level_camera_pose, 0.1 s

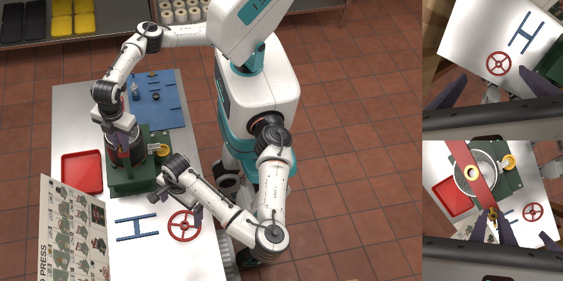R -275 1131 770, 0 100 0, 91 0 -41, 23. L -78 1205 576, 0 100 0, -77 0 64, 128. Base. Camera 1409, 1 82 57, 100 -1 0
R431783442500600500591500459023 L480801394500600500423500564128 B500500500

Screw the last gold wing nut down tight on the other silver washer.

R431783442500600500591500459014
